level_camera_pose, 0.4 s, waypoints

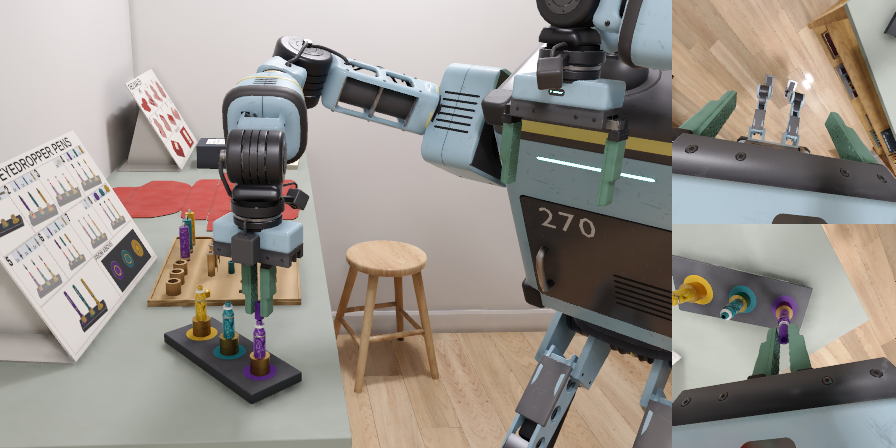R -95 404 839, 0 100 1, 93 1 -36, 12. L 259 200 757, 0 100 0, -71 0 71, 110. Base. Camera 526, 1 32 95, 100 -2 0
R476601460500600501593501464012 L565550439500600500429500571110 B500500500

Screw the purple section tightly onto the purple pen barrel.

R476603460499600502589501455009
